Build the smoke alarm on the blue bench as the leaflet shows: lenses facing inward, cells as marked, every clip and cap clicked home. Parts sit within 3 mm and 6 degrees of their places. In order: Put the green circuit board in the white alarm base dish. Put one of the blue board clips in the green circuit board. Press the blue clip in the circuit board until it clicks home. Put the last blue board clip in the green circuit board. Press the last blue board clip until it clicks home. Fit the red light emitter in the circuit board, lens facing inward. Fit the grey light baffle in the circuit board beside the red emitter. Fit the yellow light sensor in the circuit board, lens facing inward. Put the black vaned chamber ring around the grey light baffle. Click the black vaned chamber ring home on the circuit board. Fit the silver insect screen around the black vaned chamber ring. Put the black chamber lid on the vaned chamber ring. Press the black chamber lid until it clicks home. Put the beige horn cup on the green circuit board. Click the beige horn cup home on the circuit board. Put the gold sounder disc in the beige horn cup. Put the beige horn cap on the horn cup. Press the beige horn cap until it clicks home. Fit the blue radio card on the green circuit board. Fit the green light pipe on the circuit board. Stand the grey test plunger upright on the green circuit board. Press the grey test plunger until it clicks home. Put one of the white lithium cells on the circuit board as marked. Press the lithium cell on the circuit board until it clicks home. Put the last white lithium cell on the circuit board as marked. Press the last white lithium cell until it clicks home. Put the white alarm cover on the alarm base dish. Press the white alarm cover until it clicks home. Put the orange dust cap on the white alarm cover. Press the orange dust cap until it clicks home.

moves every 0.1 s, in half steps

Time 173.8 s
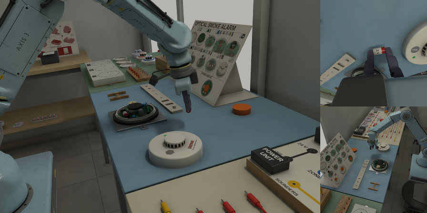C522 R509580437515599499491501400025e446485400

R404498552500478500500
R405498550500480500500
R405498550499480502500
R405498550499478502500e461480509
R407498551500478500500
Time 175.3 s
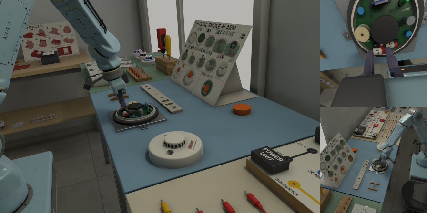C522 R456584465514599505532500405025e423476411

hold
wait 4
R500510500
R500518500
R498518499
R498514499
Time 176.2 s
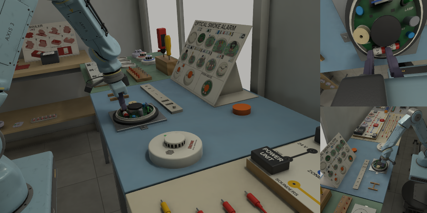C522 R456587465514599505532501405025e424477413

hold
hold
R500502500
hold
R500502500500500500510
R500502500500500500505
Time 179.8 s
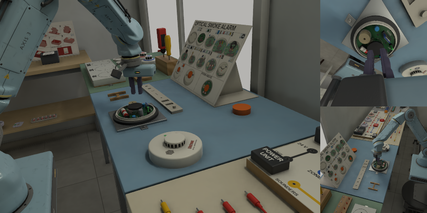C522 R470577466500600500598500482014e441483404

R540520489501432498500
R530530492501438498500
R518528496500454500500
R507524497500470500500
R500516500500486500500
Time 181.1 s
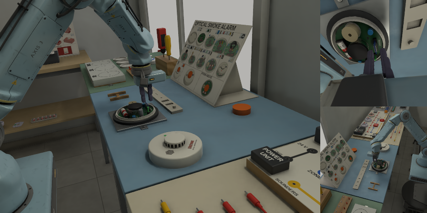C522 R477584464501600500595499532014e449488402

R498522499
R498524499
R500520500
R504514501
R506504502
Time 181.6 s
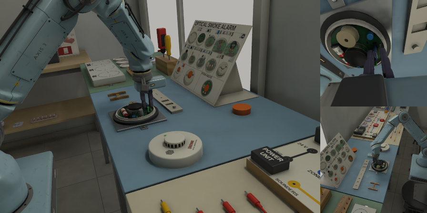C522 R477589464501600500595499532014e451491403

hold
R502500501
R502500501500500500492
hold
R500500500
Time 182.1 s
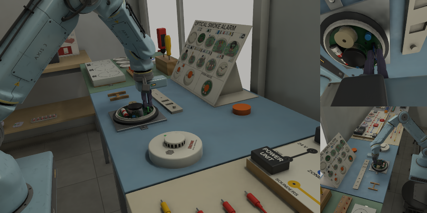C522 R478589464501600500595499532006e451491403

R500500500500500500497
hold
hold
hold
hold
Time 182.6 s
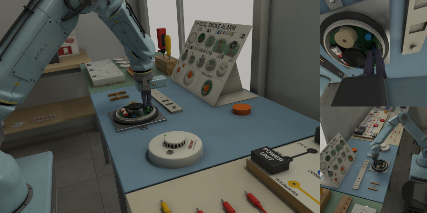C522 R478589464501600500595499532004e451491403

R500500500500500500503
hold
hold
R498500499
hold
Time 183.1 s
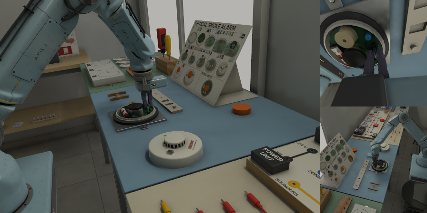C522 R478589464501600500595499532008e451491403

R498498499
hold
hold
hold
hold
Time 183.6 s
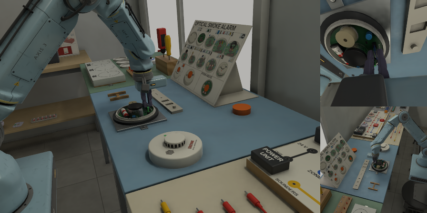C522 R477589464501600500595499532008e451491403

R500494500
R500488500
R500480500
R503474500500500500540
R516464492500502500540
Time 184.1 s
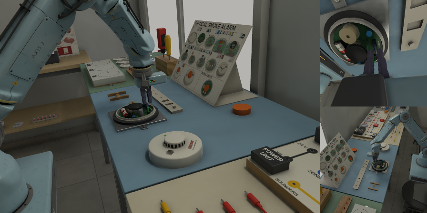C522 R477585464501600500595499532011e450489402

R532458483500502500540
R540468479500502500539
R536486481
R527502487
R515508493
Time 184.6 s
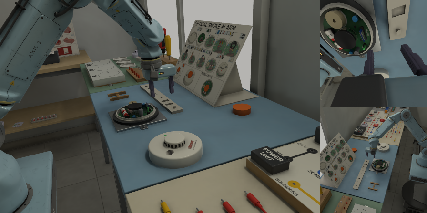C522 R485579460501600500595499531057e450488398

R504508498
R501504498
hold
R500502500
hold
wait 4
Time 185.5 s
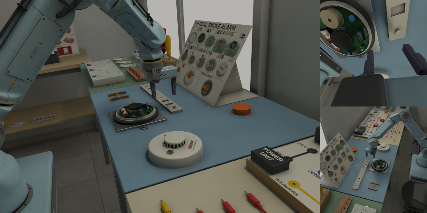C522 R487580459501600500595499531060e451489398

R501484488500502500500
R503470472e489482470
R503472441500504500500
R506486413500504500500
R506496399500504500500
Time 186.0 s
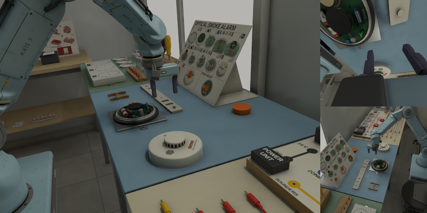C522 R487575448501600500596499528060e447484389

R506502396500504500500
R507506397500504500500
R506504396500506500500
R506504399
R505506400500504500500
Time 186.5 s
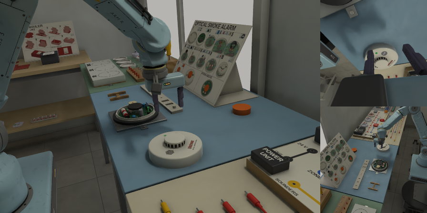C522 R489576420501600500597499524060e440478374

R507506401500504500500
R507508411500504500500
R505514427500504500500
R504520446
R502522470499502502500
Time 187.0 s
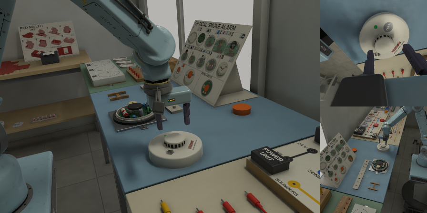C522 R490579398501600501598499521060e437476364

R501520488
R500514497
R500508500
hold
hold
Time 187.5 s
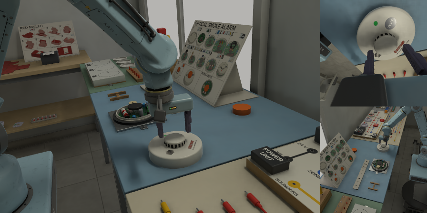C522 R490583396501600500598499520060e439477364

hold
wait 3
R500514500
R502526501e519514494
R502530501
R500524500
